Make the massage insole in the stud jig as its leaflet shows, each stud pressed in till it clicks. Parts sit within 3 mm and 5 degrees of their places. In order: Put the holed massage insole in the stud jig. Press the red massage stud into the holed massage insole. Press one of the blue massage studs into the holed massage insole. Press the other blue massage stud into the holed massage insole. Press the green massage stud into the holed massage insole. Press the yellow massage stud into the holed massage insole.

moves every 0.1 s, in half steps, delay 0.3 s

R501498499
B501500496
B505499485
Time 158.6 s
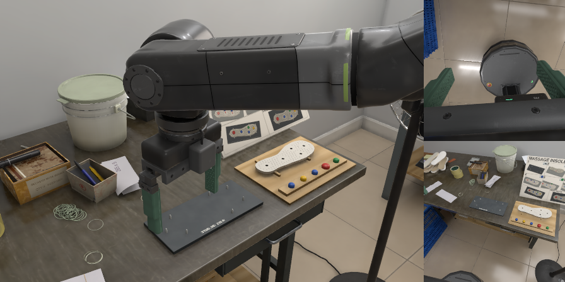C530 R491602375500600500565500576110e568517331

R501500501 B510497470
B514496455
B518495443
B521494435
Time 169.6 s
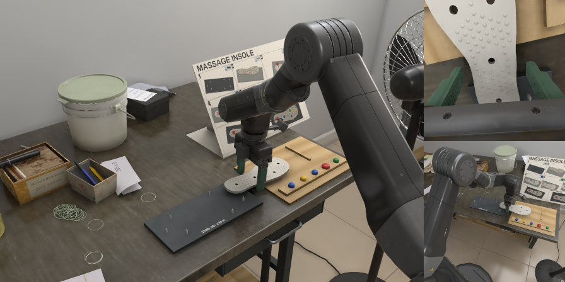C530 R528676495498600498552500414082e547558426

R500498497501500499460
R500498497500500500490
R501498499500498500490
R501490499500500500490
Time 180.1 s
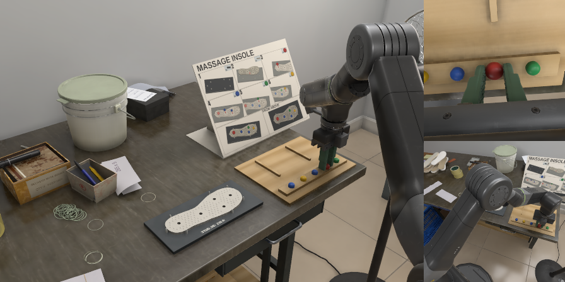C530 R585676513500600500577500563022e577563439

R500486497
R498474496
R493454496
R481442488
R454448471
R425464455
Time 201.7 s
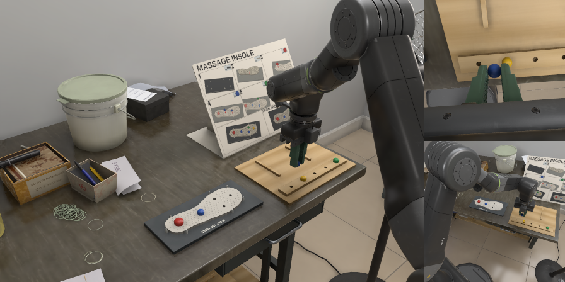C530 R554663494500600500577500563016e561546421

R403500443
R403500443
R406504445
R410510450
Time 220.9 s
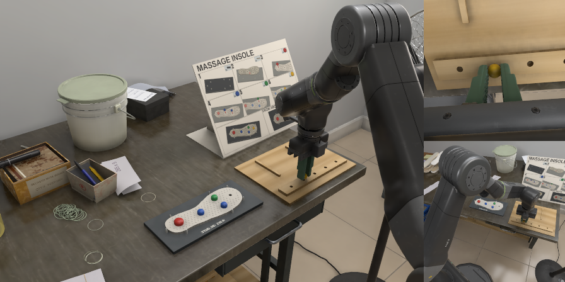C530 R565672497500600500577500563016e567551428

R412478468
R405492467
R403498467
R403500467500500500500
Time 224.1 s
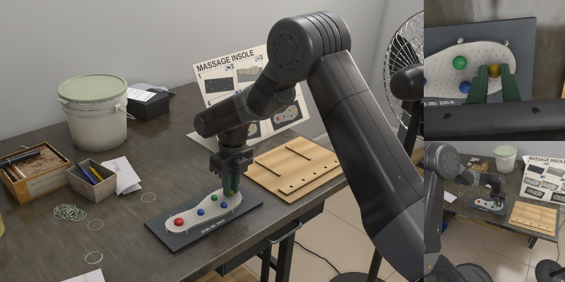C530 R514676480500600500577500563016e539554417

R501520499
R501520499
R501518499
R501510499
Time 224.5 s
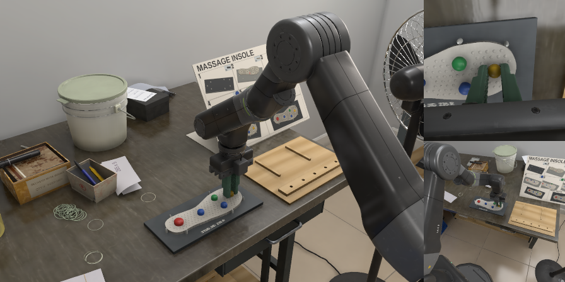C530 R514676480500600500577500563016e539554417

R501504499
R501502499
hold
hold
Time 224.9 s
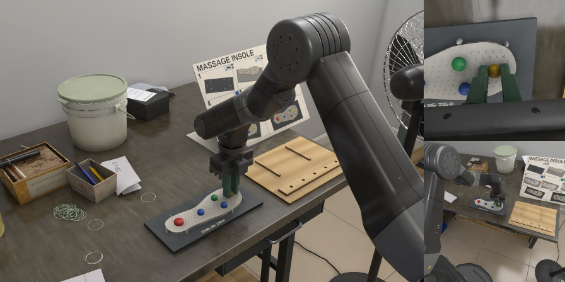C530 R514676480500600500577500563016e539554417

R501498499
hold
hold
hold
R501498499500500500513
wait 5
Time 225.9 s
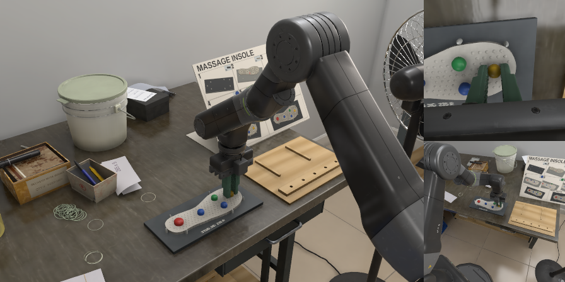C530 R514676480500600500577500563016e539554417

R501490499
R501470499
R501444499500500500540
R501418496500500500540
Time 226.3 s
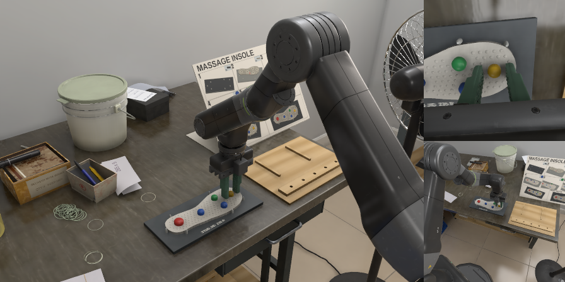C530 R514676480500600500577500563029e539554417

R504402493500500500540
R507398490500500500533
R507410490
R505432488
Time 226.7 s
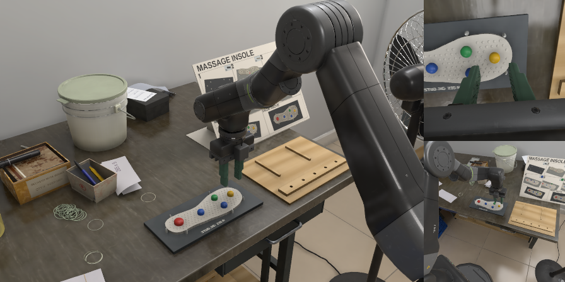C530 R514660479500600500577500563059e543546411

R505458491
R504480496
R501494499
hold
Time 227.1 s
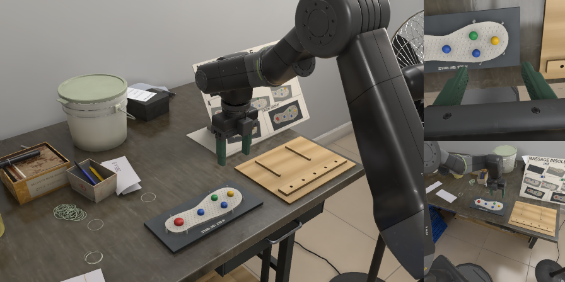C530 R515645477500600500577500563070e548539404

hold
hold
hold
hold
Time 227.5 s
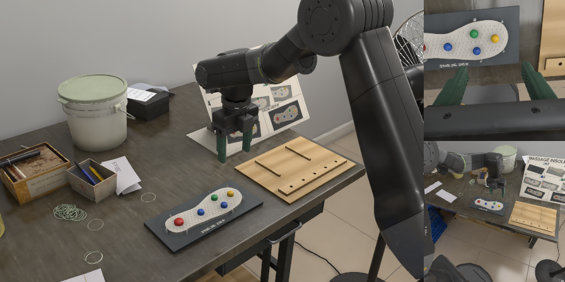C530 R515644477500600500577500563070e548539404

hold
hold
hold
hold
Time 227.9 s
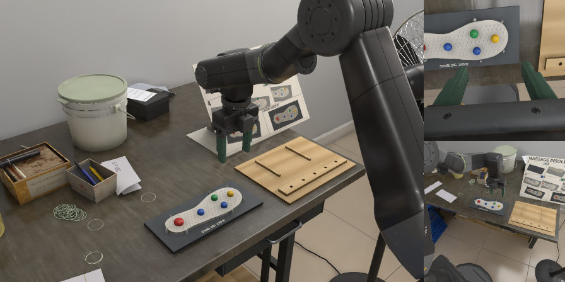C530 R515644477500600500577500563070e548539404

hold
hold
hold
hold
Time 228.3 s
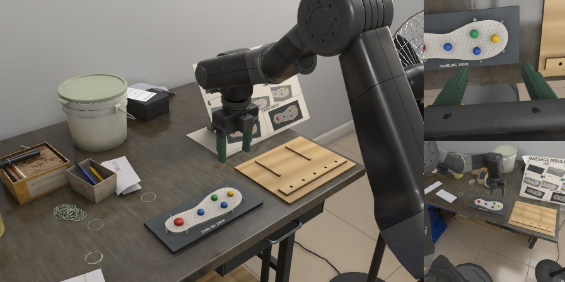C530 R515644477500600500577500563070e548539404

done
